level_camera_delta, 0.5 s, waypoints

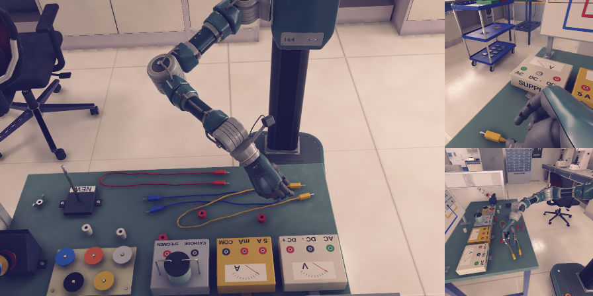R 141 972 716, 59 79 16, 26 0 -97, 11, tips 15 28 125, 15 65 126, 6 44 75, -10 40 66, -21 39 60. Base. Camera 1039, -3 75 67, 100 4 0

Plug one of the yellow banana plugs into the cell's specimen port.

R542540509500500500499t501500500i500501500m500500499r500500500l500500500 B500500500
